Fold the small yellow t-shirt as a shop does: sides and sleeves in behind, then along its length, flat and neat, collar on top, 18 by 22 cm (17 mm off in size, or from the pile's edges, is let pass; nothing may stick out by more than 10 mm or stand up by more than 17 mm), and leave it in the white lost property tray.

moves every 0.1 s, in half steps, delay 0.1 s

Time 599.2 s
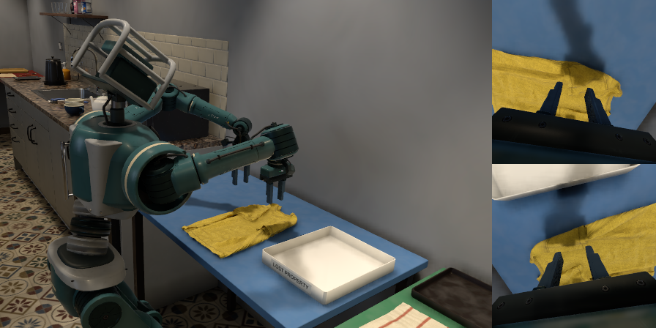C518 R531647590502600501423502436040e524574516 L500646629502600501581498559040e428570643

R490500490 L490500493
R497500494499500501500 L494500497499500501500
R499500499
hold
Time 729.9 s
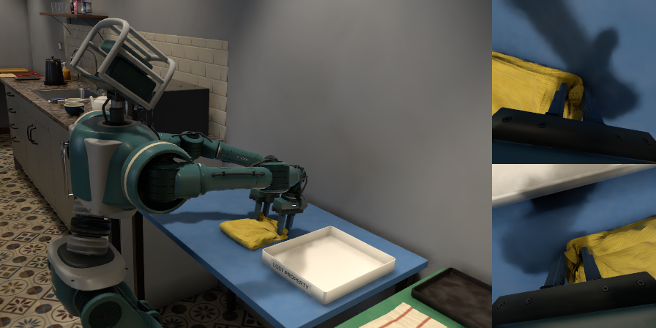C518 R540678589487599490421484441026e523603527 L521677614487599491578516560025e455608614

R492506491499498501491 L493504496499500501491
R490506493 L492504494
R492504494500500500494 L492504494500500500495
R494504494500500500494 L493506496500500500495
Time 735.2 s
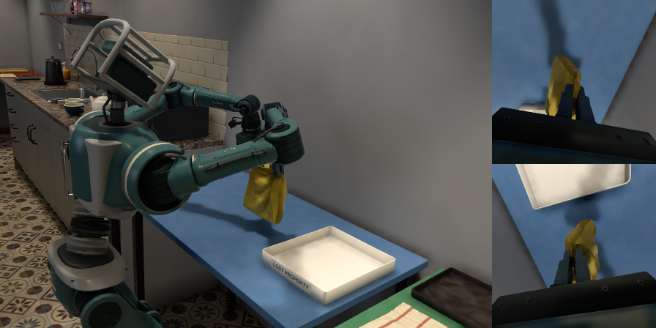C518 R533621584517598513422522441007e526572501 L514620608518597514577477560007e436567634

hold
hold
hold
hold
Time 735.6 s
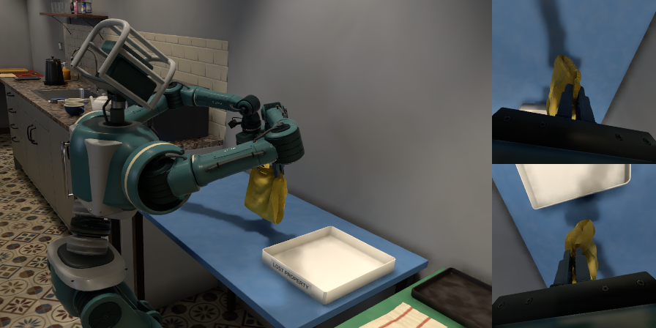C518 R533621584517598513422522441007e526572501 L513620608518597514577477560007e436567634

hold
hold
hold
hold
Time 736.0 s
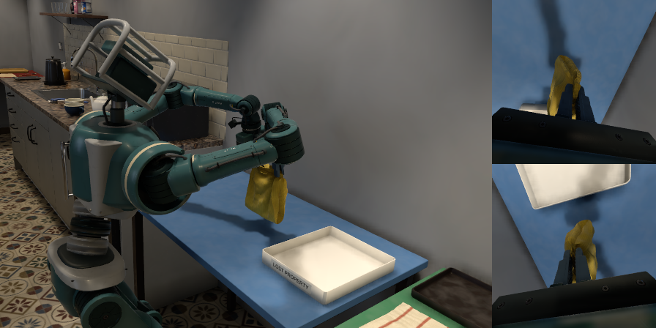C518 R533621584517598513422522441007e526572501 L513620608518597514577477560007e436567634

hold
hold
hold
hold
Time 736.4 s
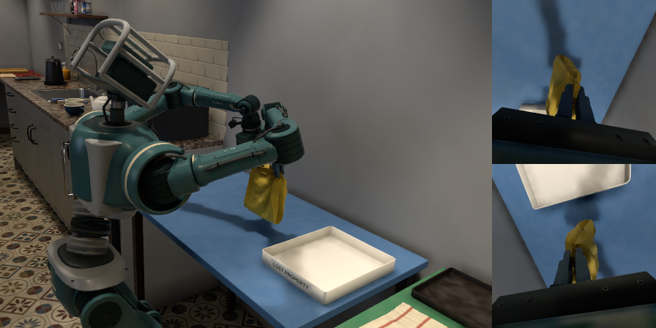C518 R533621584517598513422522441007e526572501 L513620608518597514577477560007e436567634

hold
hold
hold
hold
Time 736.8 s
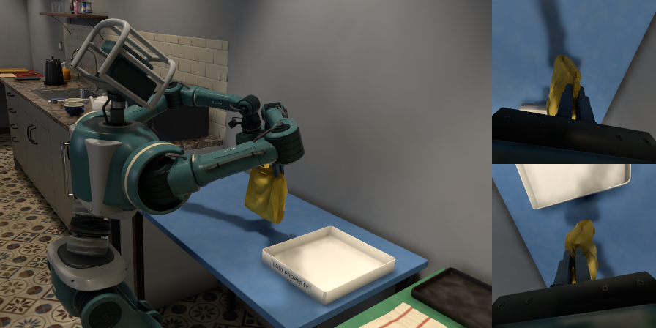C518 R533621584517598513422522441007e526572501 L513620608518597514577477560007e436567634

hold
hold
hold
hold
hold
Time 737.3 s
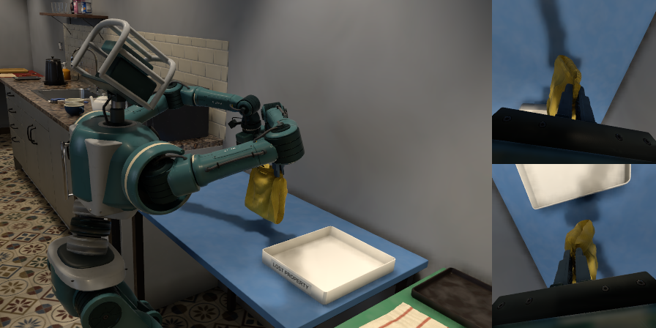C518 R533621584517598513422522441007e526572501 L513620608518597514577477560007e436567634

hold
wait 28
B499498500
B499495500
L500500500 B500491500
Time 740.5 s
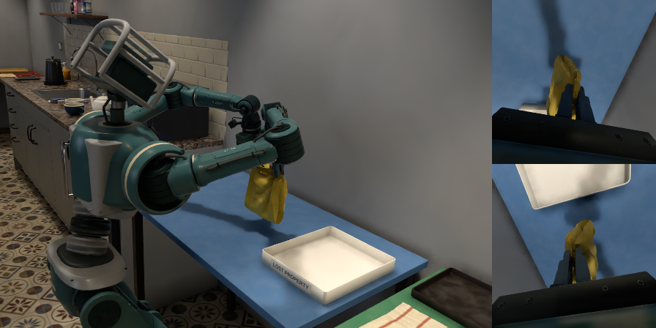C518 R533621583517598513422522441007e526572501 L514620608518597514577477560007e436567634

B500486500
B499482500
R501500499 B499478500
B499475500
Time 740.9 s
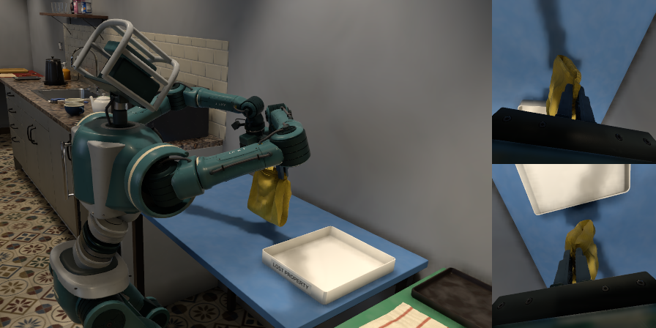C518 R536621578517598513422522441007e529572497 L517620603518597514577477560007e439567629

B499472501
B498469501
B498467500
B498465500
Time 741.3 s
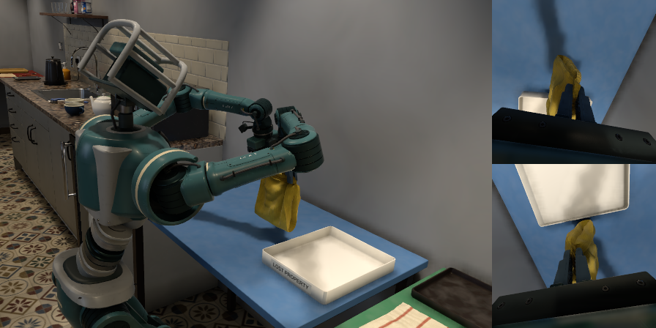C518 R543621569517598513422522441007e535572488 L524620594518597514577477560007e445567620

B499463500
B499461500
B498460500
R500500500 B498460501
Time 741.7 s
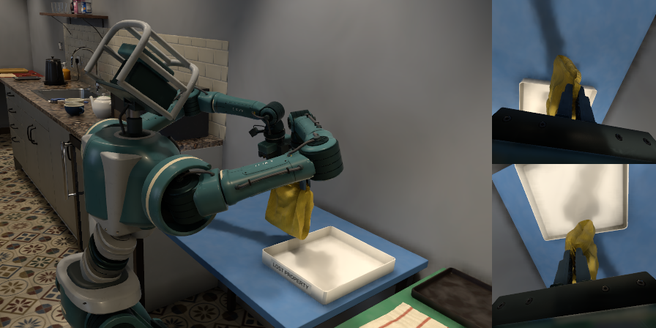C518 R552621556517598513422522441007e544572475 L533620581518597514577477560007e454567608

B498460501
B498460500
B498461500
B499462500
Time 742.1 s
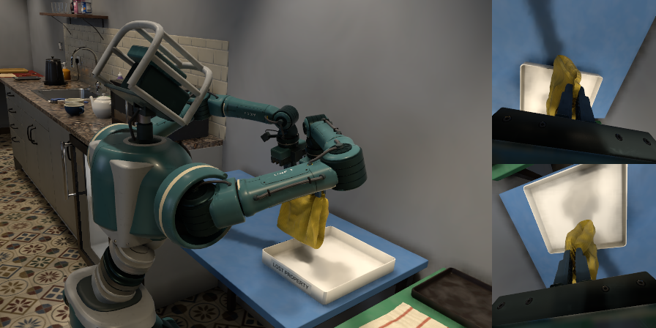C518 R562621542517598513422522441007e554572462 L542620567518597514577477560007e463567594

B499464501
B499466501
B498469500
B498472500
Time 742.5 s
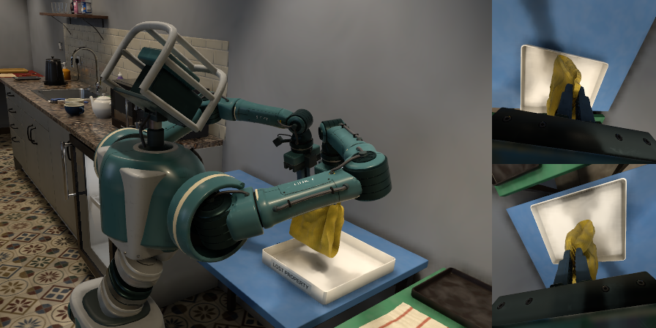C518 R570621531517598514422522441007e563572449 L551620555518597514577477560007e472567582

B499475500
B499479500
B499483500
B499486500
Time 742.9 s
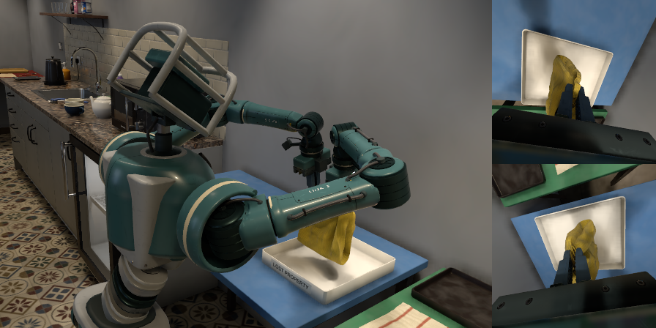C518 R576621522517598513422522441007e569572441 L557620547517597514577477560007e478567573

B500490500
B500494500
hold
hold
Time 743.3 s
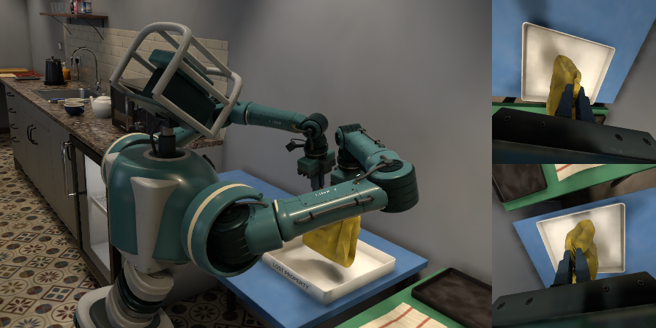C518 R578621519517598514422522441007e571572437 L559620544518597514577477560007e481567569

hold
hold
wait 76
R501500501 L501500501
R503500503 L501500504
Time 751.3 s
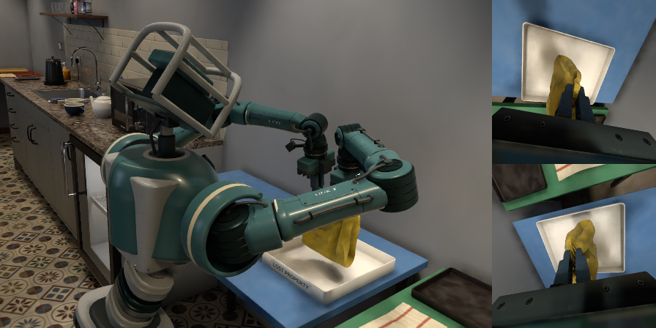C518 R578621519517598513422522441007e571572437 L558620544518597514577477560007e481567569

R506500509501500499500 L506500509501500499500
R510500516503500497500 L510500516503500497500
R514500520504500496500 L514500520503500497500
R517500523503500494500 L515500524501500496500
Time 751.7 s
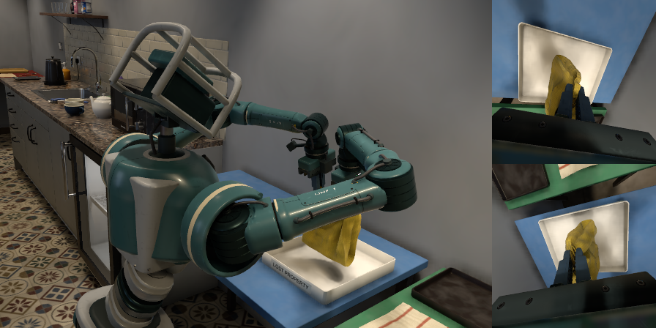C518 R579621522518597515423523441007e571572438 L560620546519597515577476560007e481567569

R519500526503500494500 L521500527503500494500
R521500530503500494500 L522500531504500493500
R524502530506500494500 L524502530506500494500
R525502531507500493500 L525502531506500494500
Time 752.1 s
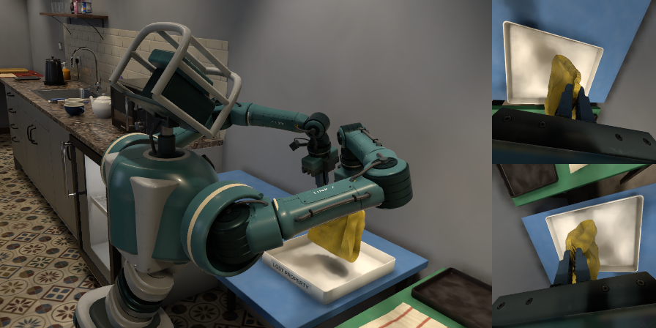C518 R583621527522596517424527442007e571572442 L564620552522596517575472559007e481568569

R531504534506500492500 L528506534504500493500
R531506537506500492500 L531508537506500492500
R532510539506500492500e495506527 L532510536506500492500
R531510534507500493500e495504524 L532510533507502493500
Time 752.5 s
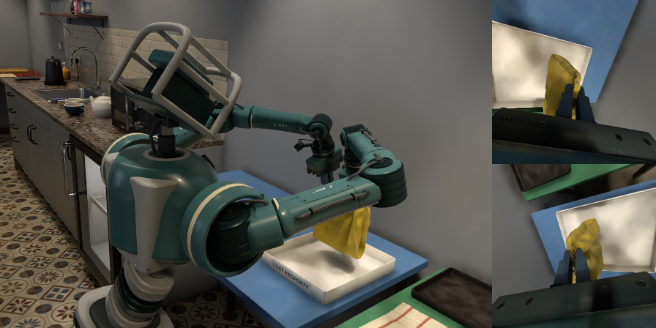C518 R589623535527594521425534443007e570574447 L570621560527594521574466558007e483570569

R532512533507500493500e495506524 L531514532506500492500
R532516533506500492500 L531516534506500492500
R529518530506500492500 L529518530506500492500
R525518526507500493500 L527518524506500494500
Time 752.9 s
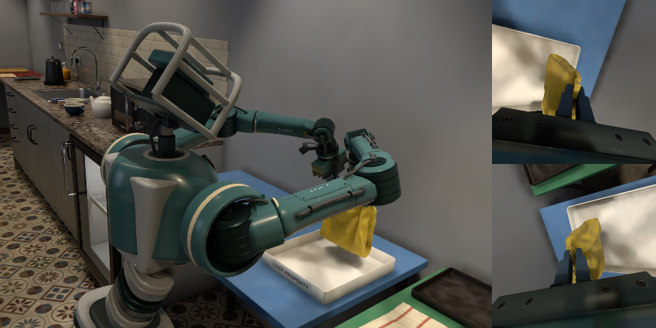C518 R596626541532592524427540444007e569575453 L577624566532592524572460556007e485574568

R522518520506500494500 L522518520506500494500
R521522519503500494500 L521520519504500493500
R518522519503500494500 L517524517503500494500
R517522514504500496500 L514524514503500497500
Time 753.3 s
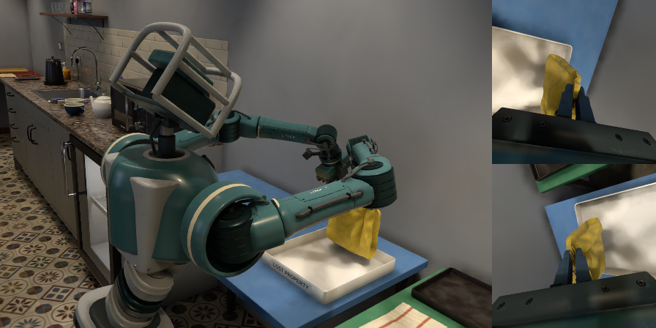C518 R601630546535590527429544446007e569579456 L581629571535589527570455555007e487577567

R513520510 L513520510503500497500
R510518507503500497500 L510516507
R506512506 L507510507
R503506503 L503508503501500499500
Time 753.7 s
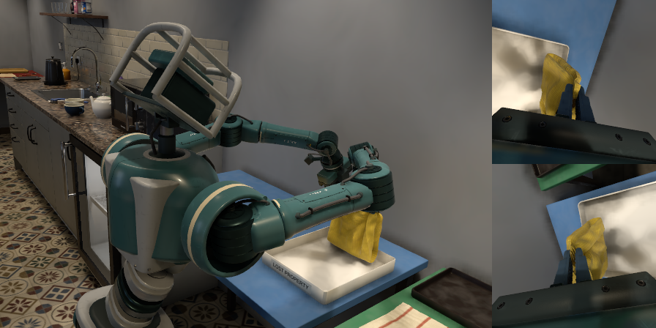C518 R603634548537588529430547447007e569582458 L584633573537589528570454555007e489580566

R500502500
R499504499 L499504499
R496506496 L496506496
R493510496 L492510494
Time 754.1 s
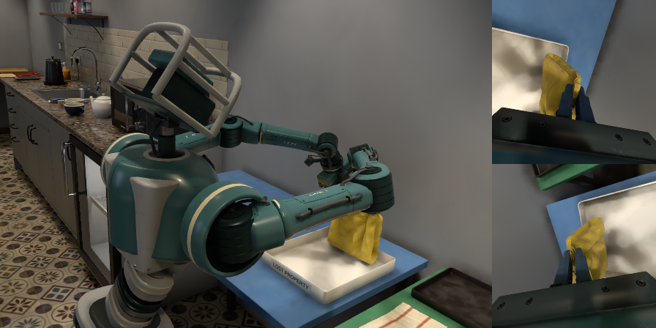C518 R603635548537588529430547447007e569582458 L584634573537588529570453554007e489581566

R489514491 L489514491
R486520489 L485518490
R483518486 L483520488
R482516484 L482516487
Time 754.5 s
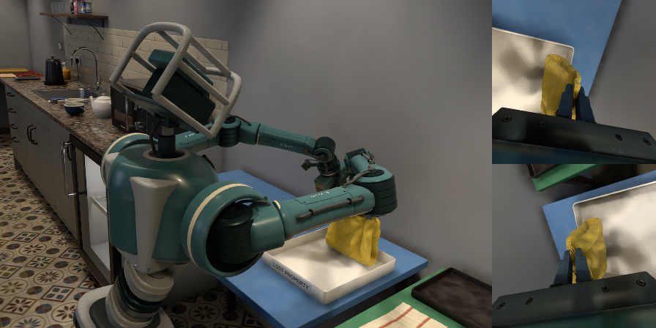C518 R601638546537588529430547447007e570583456 L581637571537588529570453554007e488581568

R479514484e504494485 L479514484
R475514480 L473512478
R469512477 L471512476
R466512474 L468512476
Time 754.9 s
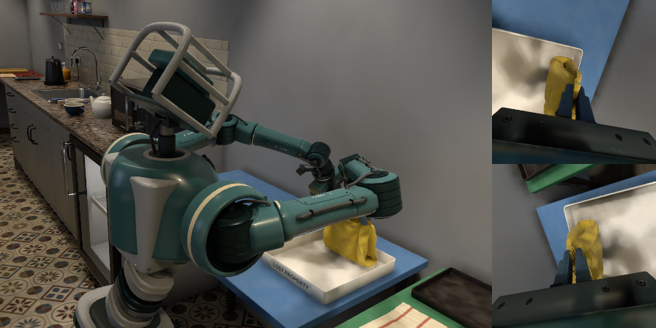C518 R596641542537588529430547447007e571583452 L576640567537588529570453554007e485580571

R466514474 L466514474
R466520474 L465518473
R466522474 L465522473
R466526474 L466524474e489494508
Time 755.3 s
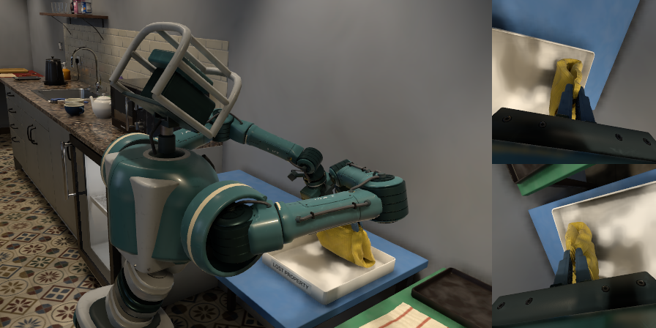C518 R589645537537588529430547447007e573583447 L569643562537588529569453554007e482578574

R466528474e503500486 L468528476e491494506
R466530474 L469530474e493508510
R471530476 L469534474e491560525
R473534478 L471536476e487596532
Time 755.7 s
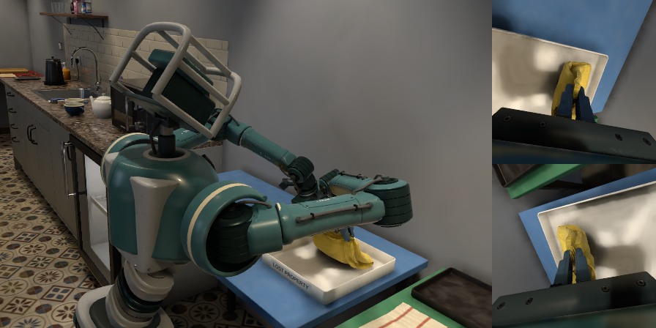C518 R582650532537588529430547447007e573583444 L563649556537588529570453554007e480578576

R473536481499500501500e501508496 L473538481e484606527
R473536481e503516494 L476534481e483594517
R478536483e504520496 L478536483e487580510
R482536484 L480536486e489566503
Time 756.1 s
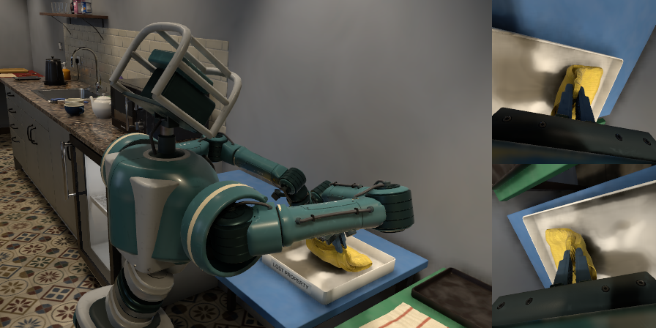C518 R577658528537588529430547446007e574586442 L557656552537588529569453555007e477598581

R482536487 L482536487e489560500
R483534488 L485532487e490550498
R487530490 L486530489e492542497
R489526491 L490528490e492536497
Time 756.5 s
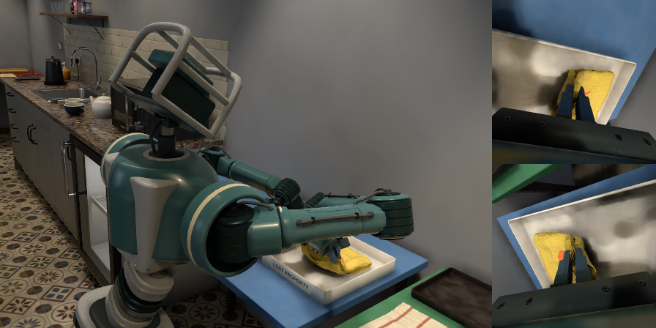C518 R573665525537588529430547446007e575589442 L554663550537588529569453555007e475611581

R489526491 L489526491e493532496
R490526493 L490524493e493530496
R493520493 L493520493e493526496
R494514497 L494516494
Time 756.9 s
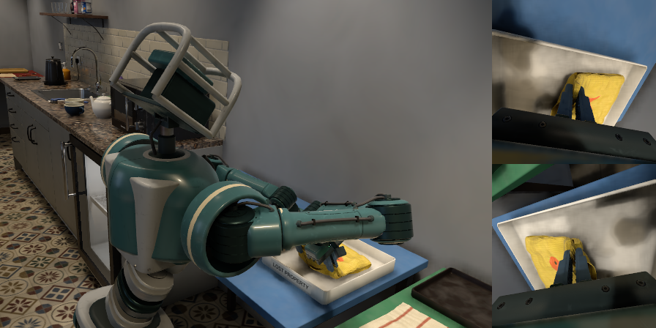C518 R571670523537588529430547446007e575592442 L552669548537588529569453555007e473618580

R497508497 L496510496
R499506499 L497508497
hold
R500502500 L500500500500502500500
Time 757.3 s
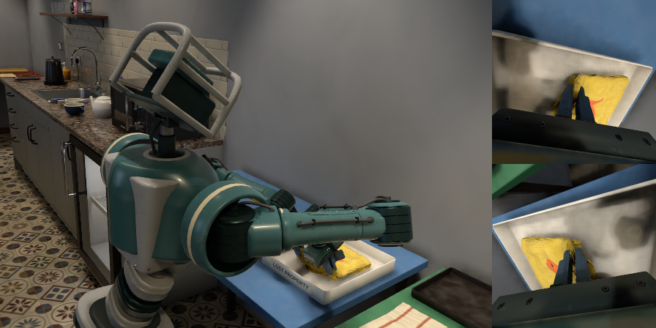C518 R571672523537588529430547446007e575593442 L551671547537588529569453555007e473620580

hold
hold
hold
R499502499497500503503 L499502499497500503503
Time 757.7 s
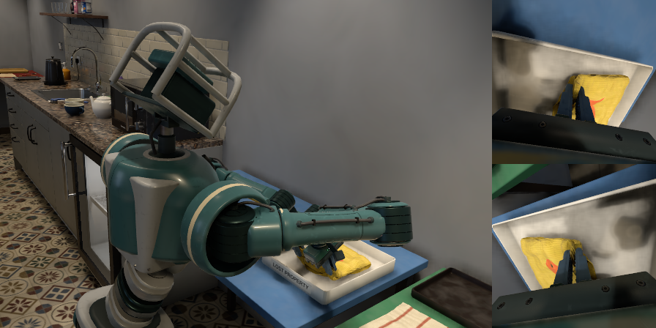C518 R571672523537588529430547446007e575594442 L551671548537588529570453554007e472620580

R494506497496500507515 L496504496496500507515
R492506494494500508500 L492506494493500510500
R489506491493500510515 L489504491491502511515
R487504490490500513500 L487504490491502514500
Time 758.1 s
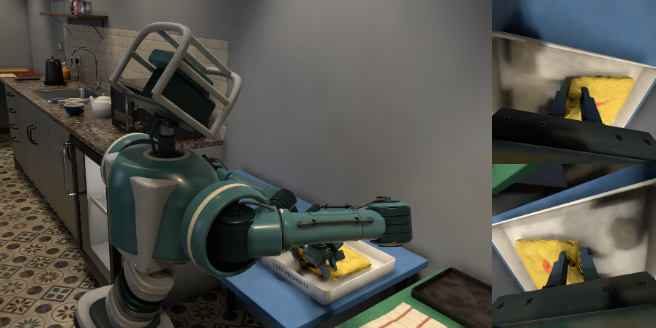C518 R569673522533591526428542445026e575594442 L550672547533591525572459556026e473620580

R487504490489500514515 L487504490490502515515
R487502490487500515500 L486502489490502515500
R486500489487500515515 L485502490488502517515
R485500487487500515500 L485500487488502517500
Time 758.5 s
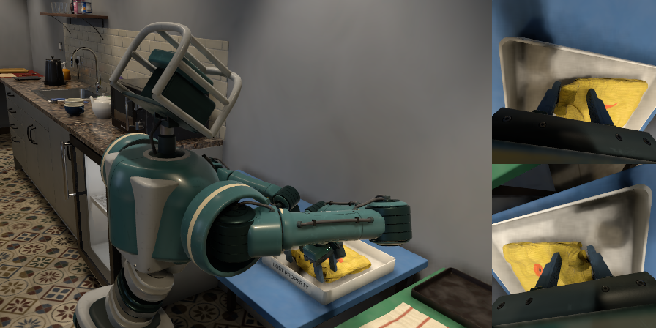C518 R567674520523596518424529442050e575593443 L547672544523596518577471557050e473620579

R485500487490500515513 L485498490489502514513
R485498490491500514500 L486498489490502513500
R485496490490500513505 L487496490490502513505
R489492491491500511500 L489492491491502511500
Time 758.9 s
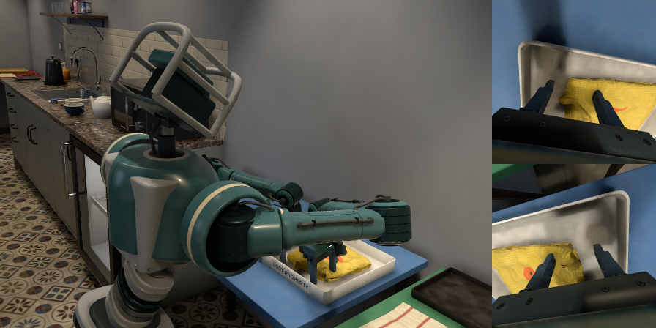C518 R563674517513599510422517440071e575593443 L544672542513599510580483557071e474620579

R494488494494500508500 L492488494494502508500
R497486497e499484501 L497486497
R499488499499500501500e499488504 L500486500
R500484500 L500484500499500501500
